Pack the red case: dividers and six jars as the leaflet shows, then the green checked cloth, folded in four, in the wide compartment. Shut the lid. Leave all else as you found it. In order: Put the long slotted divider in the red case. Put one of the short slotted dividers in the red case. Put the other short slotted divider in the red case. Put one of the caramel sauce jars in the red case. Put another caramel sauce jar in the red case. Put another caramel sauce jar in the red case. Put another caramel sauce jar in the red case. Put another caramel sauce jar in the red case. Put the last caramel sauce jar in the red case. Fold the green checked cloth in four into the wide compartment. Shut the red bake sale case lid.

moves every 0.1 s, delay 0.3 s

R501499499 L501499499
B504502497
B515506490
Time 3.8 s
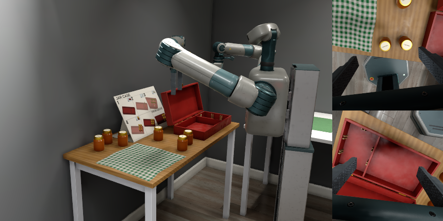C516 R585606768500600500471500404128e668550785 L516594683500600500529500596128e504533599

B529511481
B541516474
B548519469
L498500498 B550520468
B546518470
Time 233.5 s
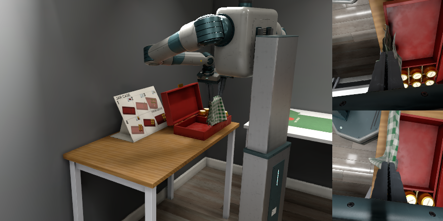C516 R588616754484596475416500555002e678520766 L570616725516596524417500555003e484542670

hold
hold
hold
hold
hold
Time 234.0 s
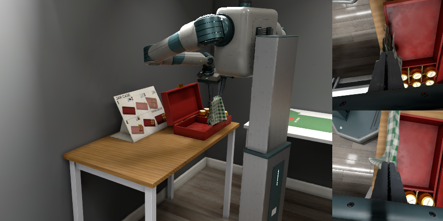C516 R588616754484596475416500555002e678520766 L570616725516596524417500555003e484542670

hold
hold
hold
hold
hold
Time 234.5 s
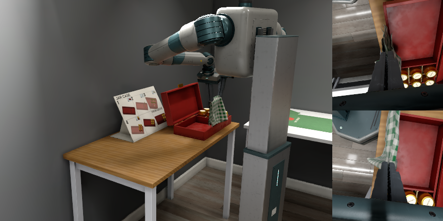C516 R588616754484596475416500555002e678520766 L570616725516596524417500555003e484542670

hold
hold
hold
hold
hold
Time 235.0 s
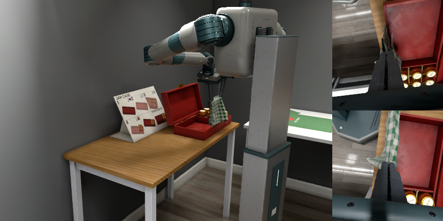C516 R588616754484596475416500555002e678520766 L570616725516596524417500555003e484542670

hold
R500500499 L500501499
R500509499501499501500 L500510499501499501500
R500520500502499502500 L499521499502499501500
R497533502 L496533501502499502500
R491540506502500503500 L491540505502499502500
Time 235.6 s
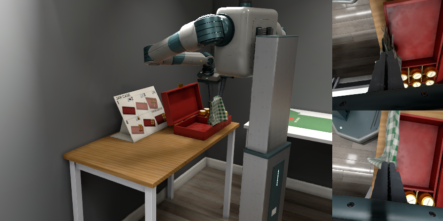C516 R588616754484596475416500555002e678520766 L570616725516596524417500555003e484542670

R480541513503500503500e473519510 L480541513502500503500
R470538520e466519513 L469539519502500503500
R463536523503500502500 L462537523502500503500
R461536525503500502500 L460537524502500502500
R462538524503500503500 L461538524502500502500
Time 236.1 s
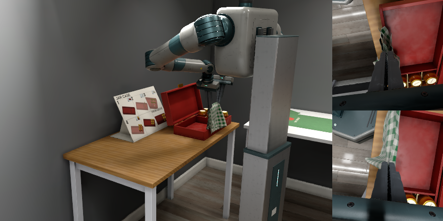C516 R586628756481595476416497554002e673525768 L567628727513596526416497554003e486549668

R464539523503500503500 L462540523502500503500e503512494
R465541522503500503500 L464541522503499503500e506513496
R465541521503501503500 L464542522503499503500
R465542522503501503500 L464542521503500503500
R466540521503500503500 L465540521502500503500
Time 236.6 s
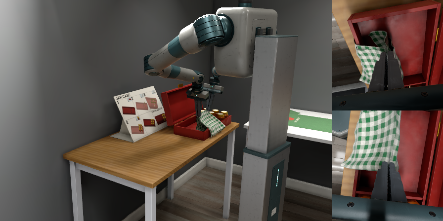C516 R570645767479595479416493554002e657535772 L552645738510596527417493555003e485554664

R470536518503500503500 L469536518502500503500
R476531514503500503500 L475531515502500503500
R482525511 L481525511
R487521508 L486521508
R491513505 L491513505
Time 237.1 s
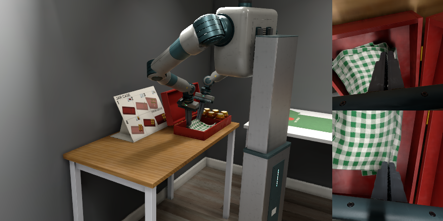C516 R556662775475595481416489554002e640548772 L537662747507595530417489554002e489560663

hold
hold
hold
hold
hold
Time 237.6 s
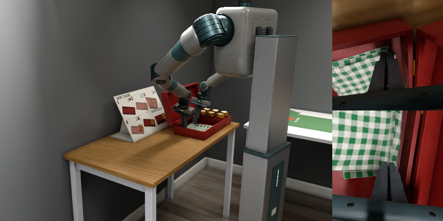C516 R550670779473595483417486554002e633554770 L532670750505595531417487554002e494564663

hold
R505492496499500499500 L503492496500499499500
R510484493499500498500 L508484493
R515473490499500497500 L513473489499500498500
R518465487499500497500 L518465486498500498500
R522457484498500497500e525471508 L521458484498500497500
